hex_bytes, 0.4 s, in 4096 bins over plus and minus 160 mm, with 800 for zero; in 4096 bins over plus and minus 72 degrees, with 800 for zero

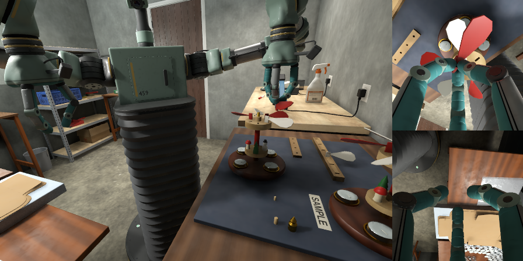R -343 109 390, 0 100 0, -72 0 -69, 31, tips 0 -23 146, 20 12 147, -20 12 146. L 227 104 507, 0 100 -1, -57 -1 -82, 2, tips 0 8 146, 9 -5 147, -7 -3 146. Base. Camera 352, -2 35 94, 100 6 0

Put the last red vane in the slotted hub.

7FE806802800800800C928008008008008008008008008006B390C91E7F67FD8C4FFF800800800800800800800800800800800800
